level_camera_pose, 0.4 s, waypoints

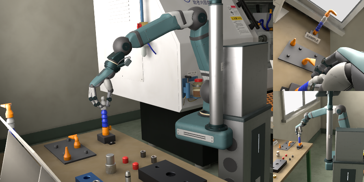R -141 267 1157, 10 99 -8, -96 8 -27, 13, tips 16 31 124, 22 57 124, 4 61 125. Base. Camera 415, -1 19 98, 100 5 0
R465567539510599492404508473013t500500500i500500500m500500500 B500500500

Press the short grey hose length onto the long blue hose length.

R465565540512599493404509473000t502530487i498482492m501489495
